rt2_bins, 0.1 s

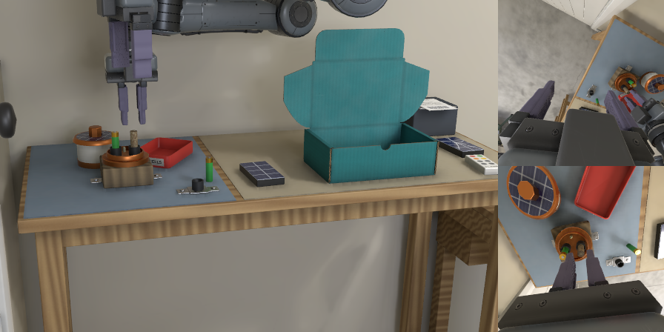R 508 -214 126, 0 0 -100, -97 23 0, 23. L 576 -11 265, 0 0 -100, 0 -100 0, 94. Base. Camera 928 1044 453, -45 -84 -31, -88 47 1

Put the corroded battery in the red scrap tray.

0 128 128 124 128 128 128 194 128 128 128 128 128 128 0 128 128 128
